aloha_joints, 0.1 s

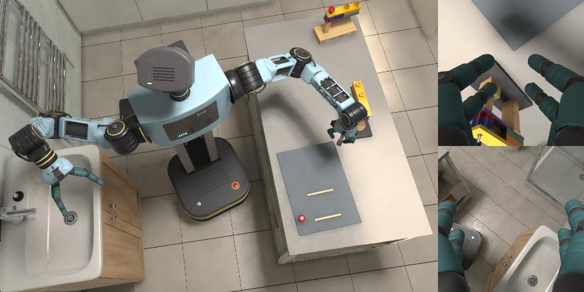R joints 106 134 -42 129 131 -98 78, 219 -406 1332, 66 16 -73, 34 -93 10, 112, tips 19 -66 131, 19 66 131, -19 66 131, -19 -66 131. L joints -27 58 34 105 60 -101 32, 322 536 962, -4 5 -100, -80 -60 0, 34, tips 19 25 131, 19 -25 131, -19 -25 131, -19 25 131. Torso joints 785. Base. Camera 668 -76 2379, -35 10 -93, 44 90 -7
[-0.471, 1.005, 0.597, 1.828, 1.043, -1.771, 0.555, 0.31, 0.019, 0.025, 0.131, 0.019, -0.025, 0.131, -0.019, -0.025, 0.131, -0.019, 0.025, 0.131, 1.846, 2.338, -0.730, 2.252, 2.295, -1.713, 1.363, 1.00, 0.019, -0.066, 0.131, 0.019, 0.066, 0.131, -0.019, 0.066, 0.131, -0.019, -0.066, 0.131, 0.785, 0.000, 0.000, 0.000]

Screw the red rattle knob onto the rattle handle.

[-0.238, 1.022, 0.306, 1.835, 1.041, -1.760, 0.956, 0.31, 0.019, 0.025, 0.131, 0.019, -0.025, 0.131, -0.019, -0.025, 0.131, -0.019, 0.026, 0.131, 1.847, 2.339, -0.731, 2.252, 2.295, -1.713, 1.363, 1.00, 0.019, -0.066, 0.131, 0.019, 0.066, 0.131, -0.019, 0.066, 0.131, -0.019, -0.066, 0.131, 0.785, 0.000, 0.000, 0.000]
